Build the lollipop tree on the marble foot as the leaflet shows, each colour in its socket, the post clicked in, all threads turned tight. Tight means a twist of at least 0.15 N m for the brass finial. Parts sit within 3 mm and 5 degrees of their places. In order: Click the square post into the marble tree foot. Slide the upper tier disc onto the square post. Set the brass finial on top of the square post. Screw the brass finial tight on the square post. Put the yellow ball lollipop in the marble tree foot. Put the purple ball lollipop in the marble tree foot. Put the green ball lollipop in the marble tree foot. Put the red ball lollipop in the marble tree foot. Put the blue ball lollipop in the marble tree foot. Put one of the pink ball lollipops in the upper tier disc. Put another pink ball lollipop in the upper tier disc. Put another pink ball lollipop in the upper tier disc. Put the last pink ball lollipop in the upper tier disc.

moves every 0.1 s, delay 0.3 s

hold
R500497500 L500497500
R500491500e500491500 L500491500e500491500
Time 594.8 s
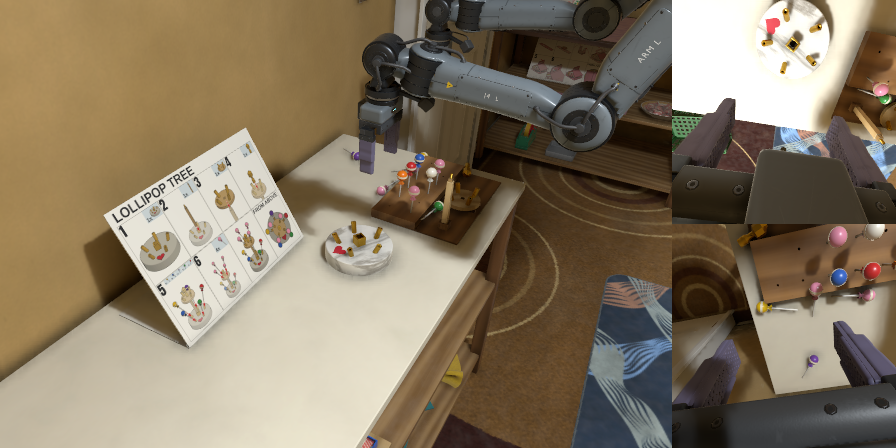C534 R568639613500600500448500415094e650578574 L524634503500600500552500585094e603590461

R500485500e500483500 L500485500e500483500
R499483500e500481500 L499484500e500481500
R500489500e500487500 L500489500e500488500
hold
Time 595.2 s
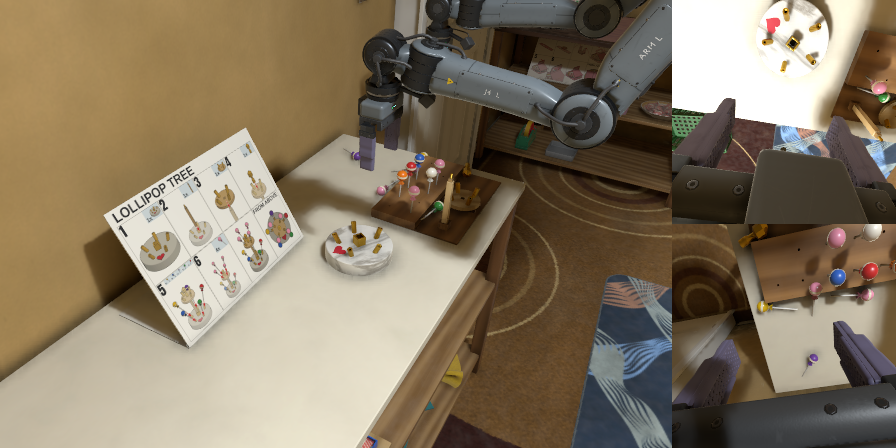C534 R568636613500600500448500415094e650577574 L524631503500600500552500585094e603589461

hold
hold
hold
hold
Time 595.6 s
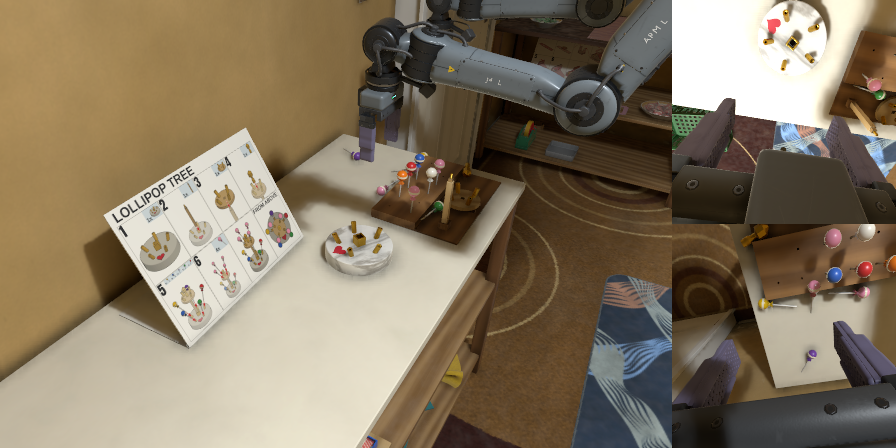C534 R568633613500600500448500415094e650571574 L523627503500600500552500585094e603583461

B500500501
B501500506
B502499513
B504498521
B505497529
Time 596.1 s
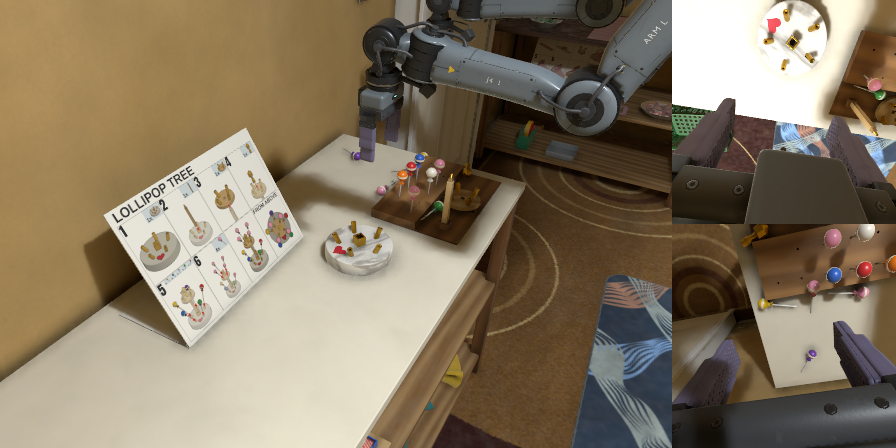C534 R568633613500600500448500415094e649571574 L524627502500600500552500585094e603584461

B506497537
B508497544
B509497550
B510496556
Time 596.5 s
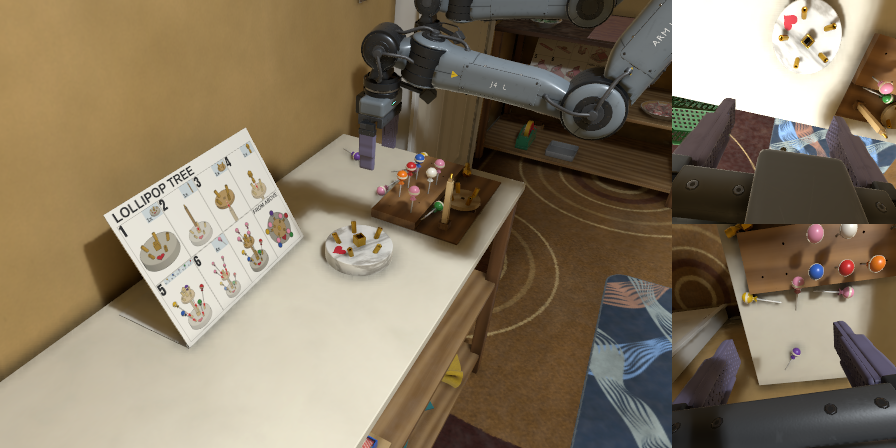C534 R558633607500600500454500411094e644571574 L522627493500600500546500589094e604584458

B510495561
B511495566
B512495571
B513495575
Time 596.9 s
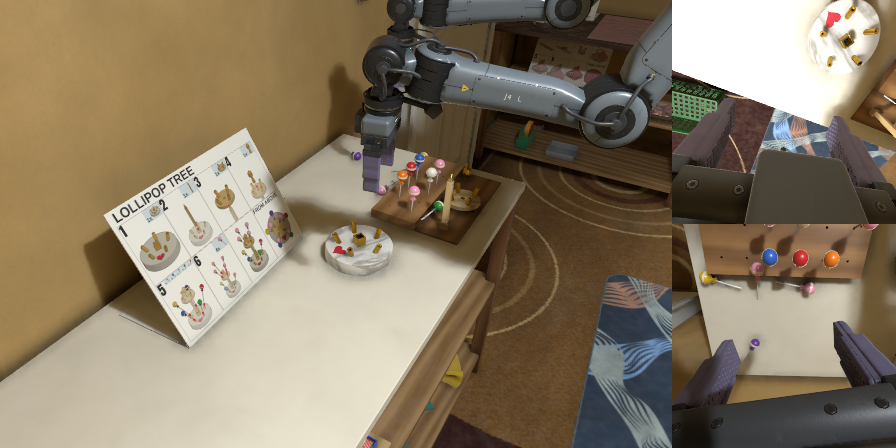C534 R538633590500600500469500405094e629571572 L521627472500600500531500595094e608584451

B514495577
B514495579
B514495581
B514494582
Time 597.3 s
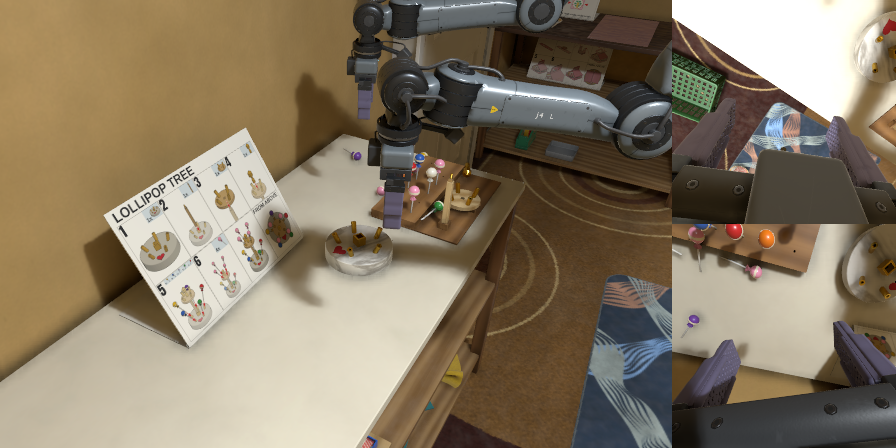C534 R517633562500600500491500400094e610571565 L526627443500600500509500600094e615584442

B514494582
B514495580
B514495578
B514495576
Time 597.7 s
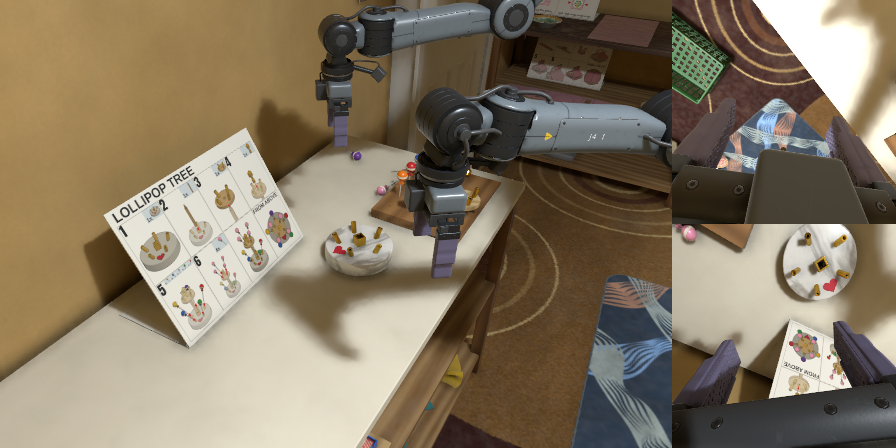C534 R500633525500600500516500401094e590571551 L539627413500600500484500599094e625584434

B513495573
B512495570
B511495565
B510496560
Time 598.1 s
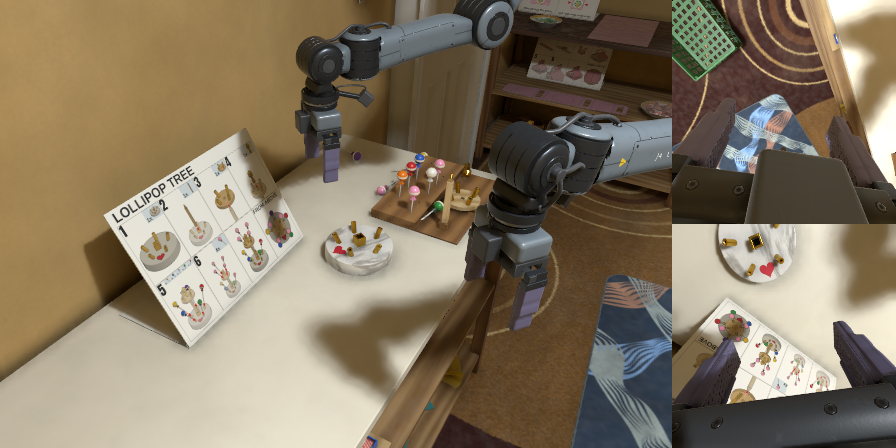C534 R494633488500600500539500408094e574571534 L558627388500600500461500592094e637584429

B509496554
B508496547
B507497541
B506498534
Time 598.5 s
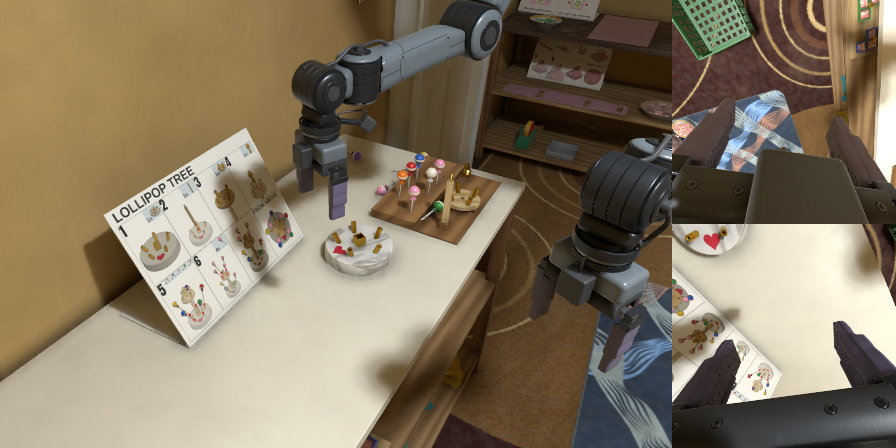C534 R495633457500600500557500418094e565571517 L578627371500600500443500582094e647584427

B505498526
B503498519
B502499511
hold
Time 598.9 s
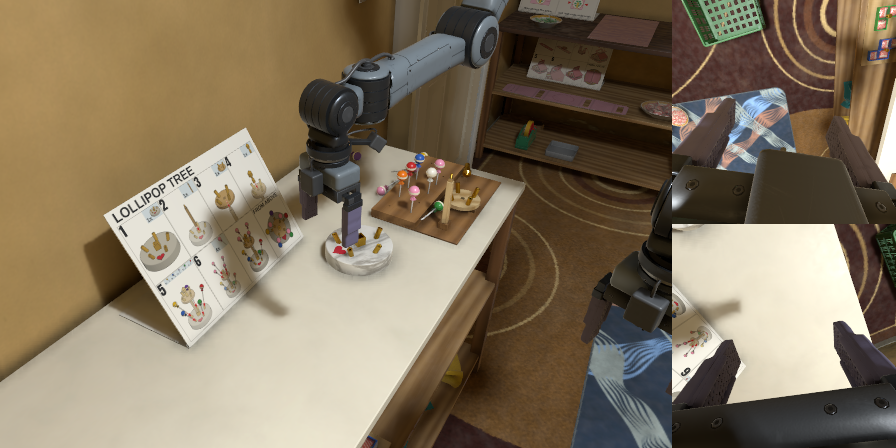C534 R499633438500600500566500425094e560571505 L591627363500600500434500575094e654584427

hold
hold
hold
hold
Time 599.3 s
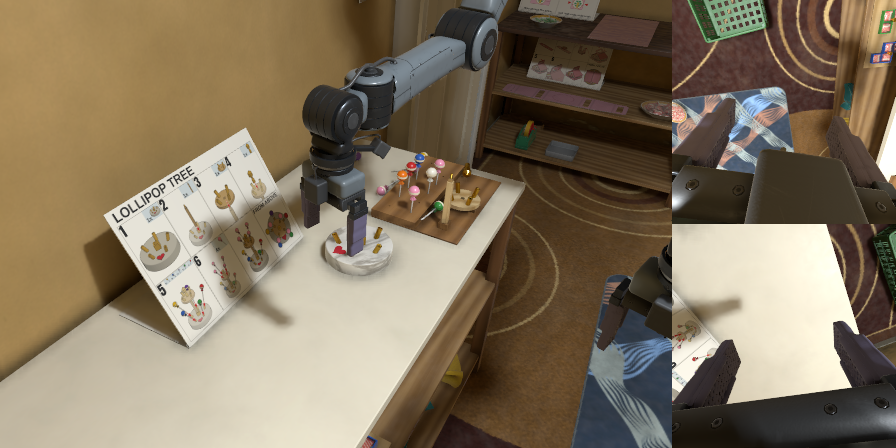C534 R500633434500600500568500427094e559571502 L594627361500600500432500573094e656584427

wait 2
Re495499503
hold
Re493497502
hold
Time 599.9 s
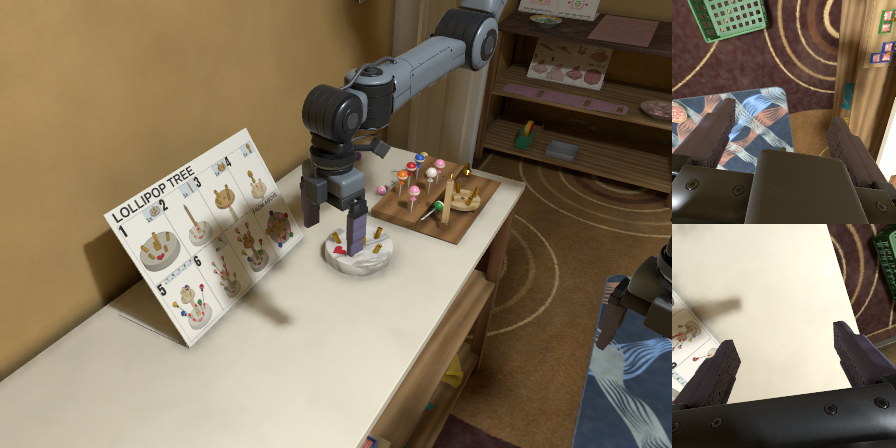C534 R500633434500600500568500427094e559571502 L594627361500600500432500573094e656584427

Re491495500
Re488493499
Re488492499
Re488491499
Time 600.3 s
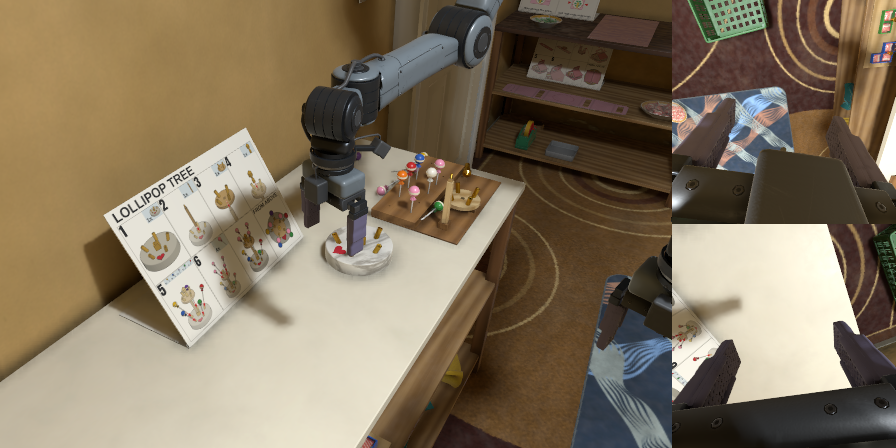C534 R500633434500600500568500427094e557571503 L594627361500600500432500573094e656584427

Re487489498
Re486488498
Re485486497
Re485485497
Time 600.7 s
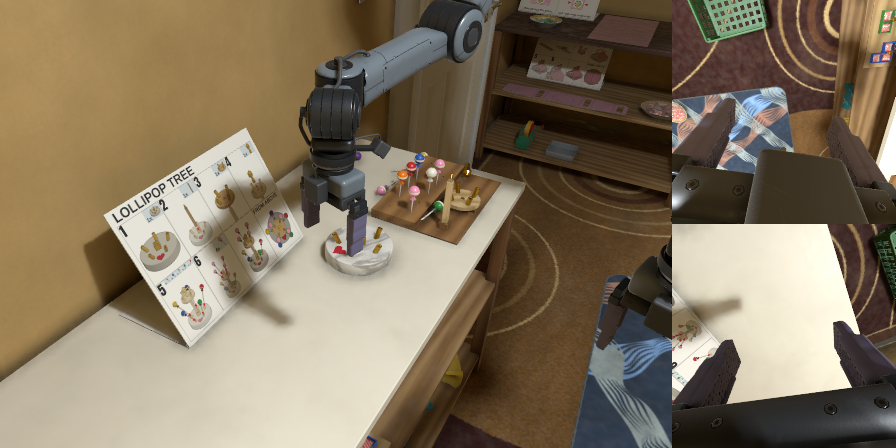C534 R500633434500600500568500427094e552567503 L594627361500600500432500573094e656584427

Re485484497
Re485483496
Re486483496
Re487483495
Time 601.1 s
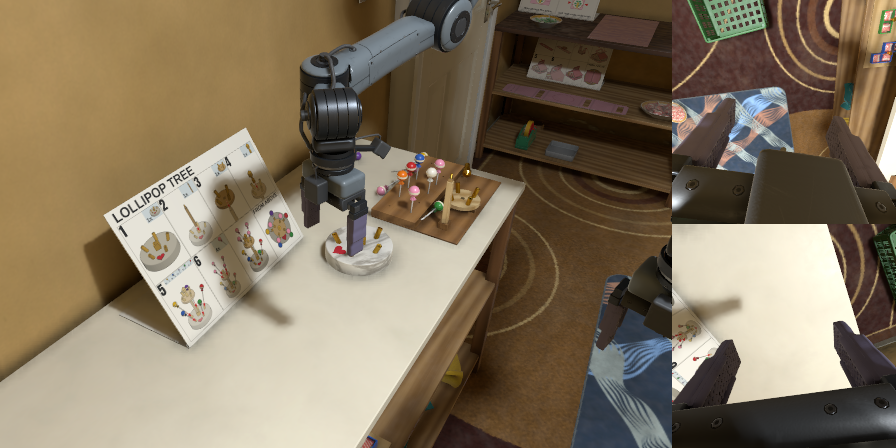C534 R500633434500600500568500427094e545562502 L594627361500600500432500573094e656583427

Re489483495
Re490483495
Re492484494
Re494485494
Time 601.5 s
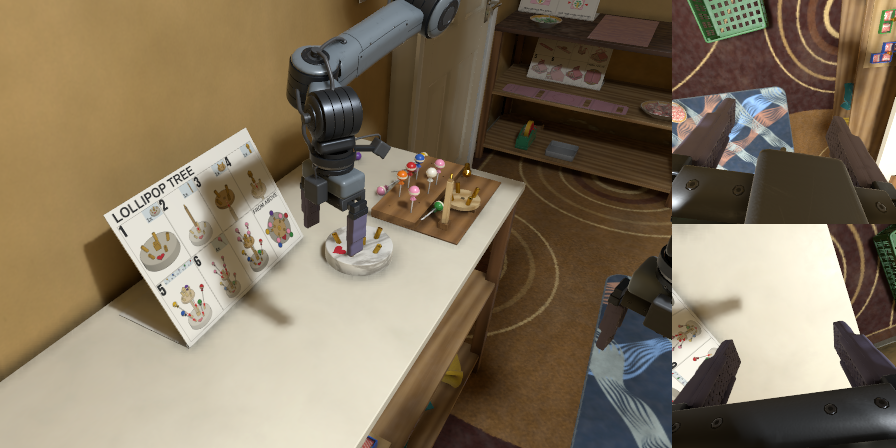C534 R500633434500600500568500427094e539554500 L594627361500600500432500573094e656584427

Re495485494
R501500502500499500460e495490498
R508502514500493500460e492508518
R518504527500486500460
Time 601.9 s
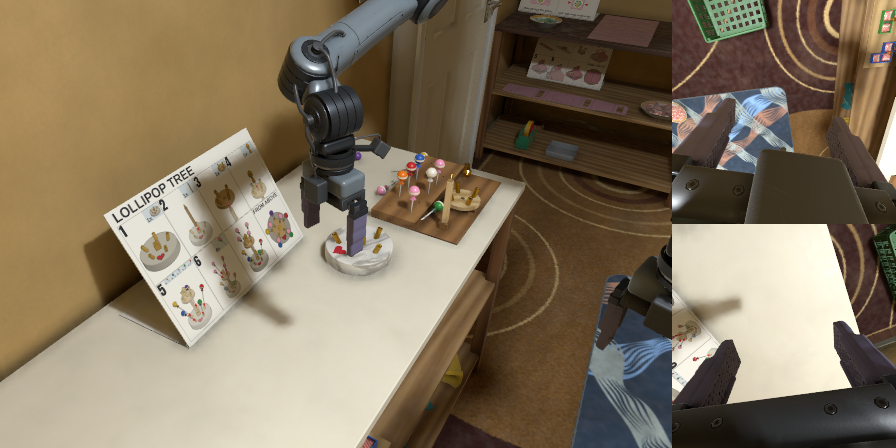C534 R500633434500600500568500427094e536548498 L594627361500600500432500573094e656584427

R523506535500483500500
R523506536500482500460e487514546
R524506537500481499462e483503545
R525506539501481499500e484498543
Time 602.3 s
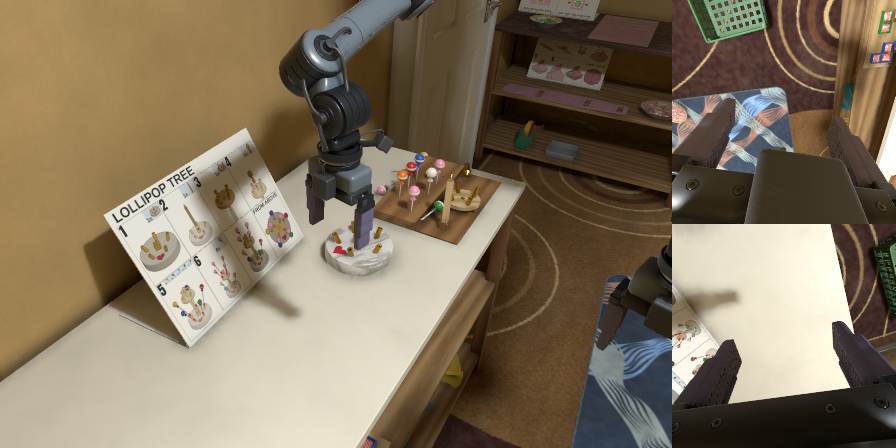C534 R504633440499600500576500434084e533550506 L594627361500600500432500573094e656583427

R526506538500481499500e484493541
R525506537500481499500e486489538
R524506537500480500500e488487535
R525506537500480500500e491489534
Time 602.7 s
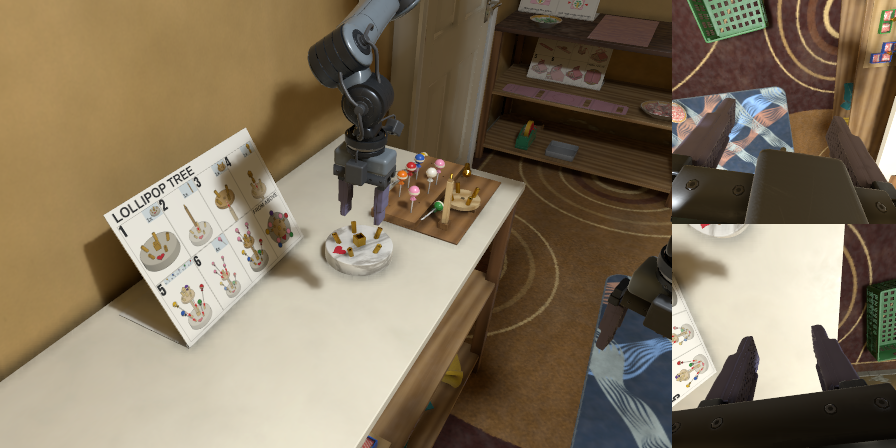C534 R515636456499600500591501458049e527554526 L594627361500600500432500573094e656584427

R525506538500481499500
R525506537500481499500
R525506537500481499500
R524506537500481500500
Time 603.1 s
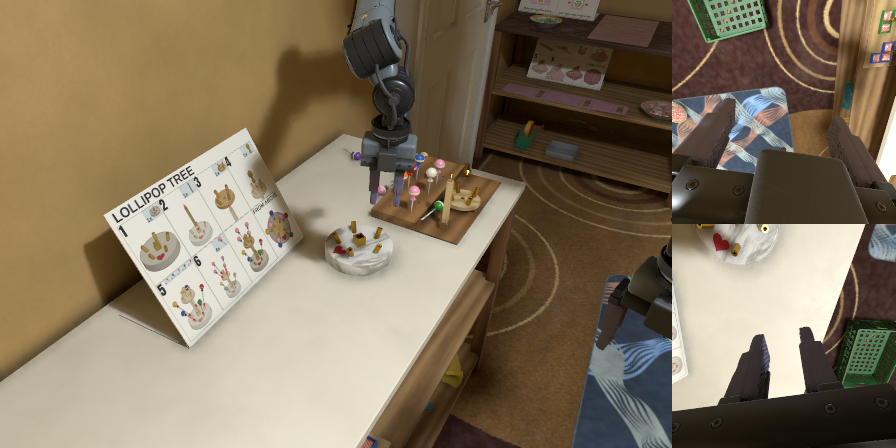C534 R526639473499600500599501487032e522549543 L594627361500600500432500573094e656584427

R524506538500481500500
R525506538500482500500
R525506537500482500500
R524506537500481500500
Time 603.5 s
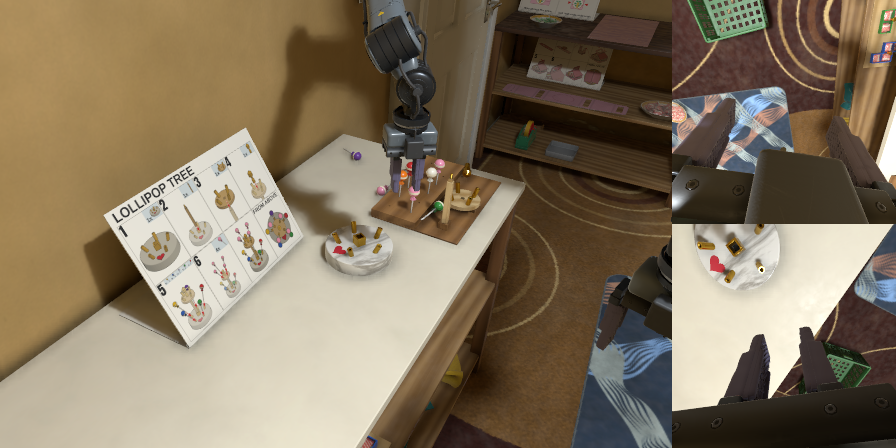C534 R537642490500600500599500516032e523548557 L594627361500600500432500573094e656584427

R524506538500481500500
R524506538500481499500
R525506538500481499500e506487524
R525506537500481500500
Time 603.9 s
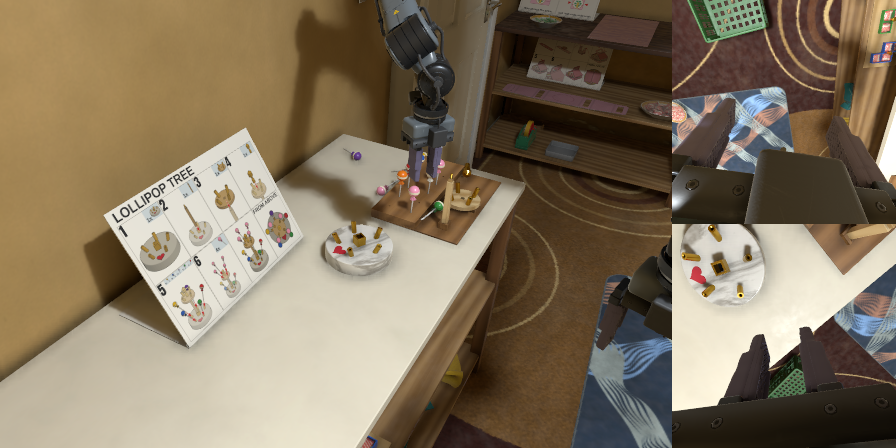C534 R549644506500600500590501544032e525545571 L594627361500600500432500573094e656584427

R524506537500481500500
R525506538500481500500
R521513533500484500500
R516523525500487500500
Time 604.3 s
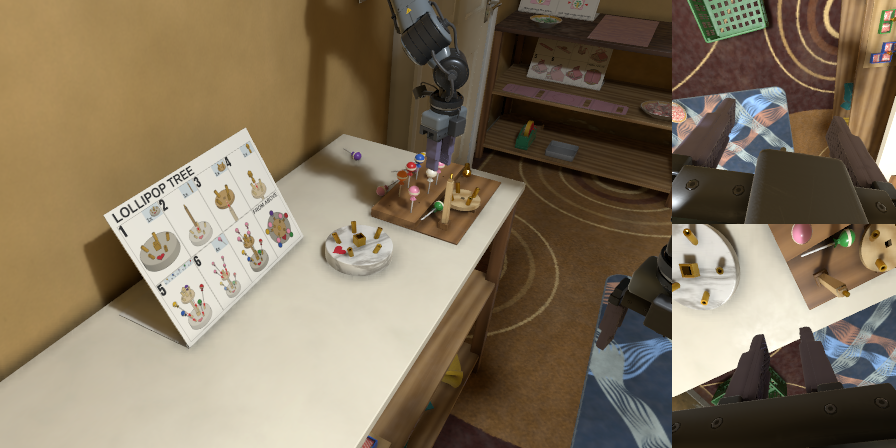C534 R560647523500600500573500568032e528540582 L594627361500600500432500573094e656583427

R510521515500492500500
R504509506
hold
hold
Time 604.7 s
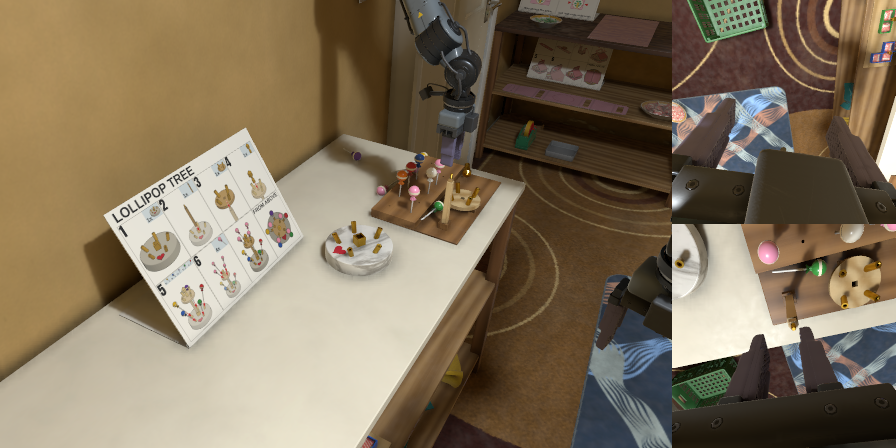C534 R569653537500600500554500584032e532538590 L594627361500600500432500573094e656583427

R501513498
R502527497499500501500
R502532498
R500532500500500500500
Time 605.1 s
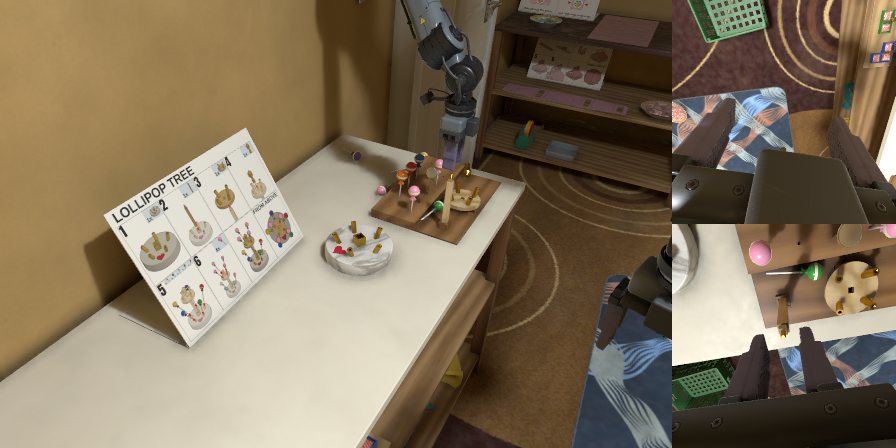C534 R570655538500600500552500585032e533539590 L594627361500600500432500573094e656583427

R499531500
R500529499e504517487
R501518500
hold
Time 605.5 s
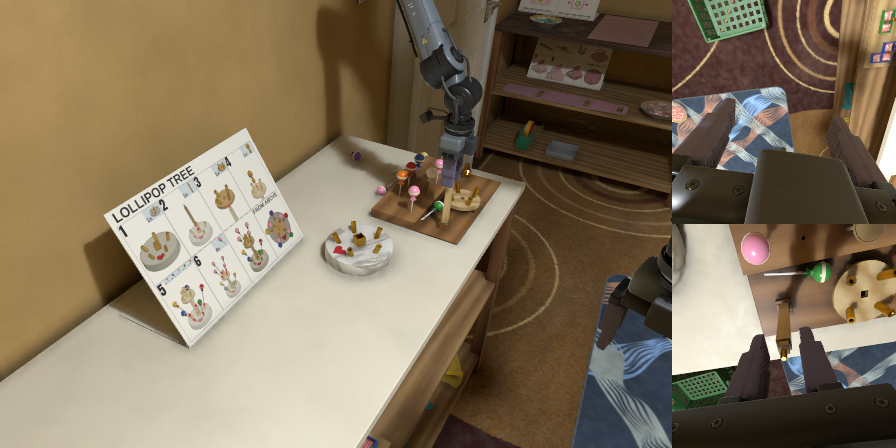C534 R571669538499600500552500585032e535547586 L594627361500600500432500573094e656583427

hold
R500499500500500500468
R500500500
hold
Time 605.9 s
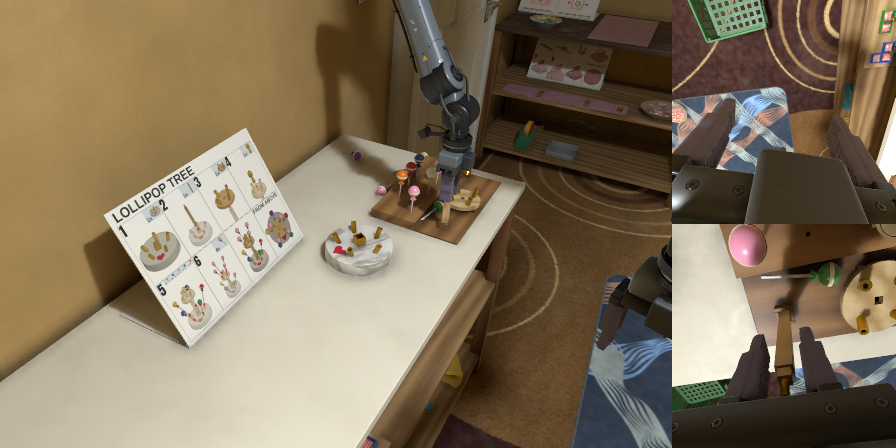C534 R571677537500600500552500585032e536552582 L594627361500600500432500573094e656583427

hold
hold
hold
hold
hold
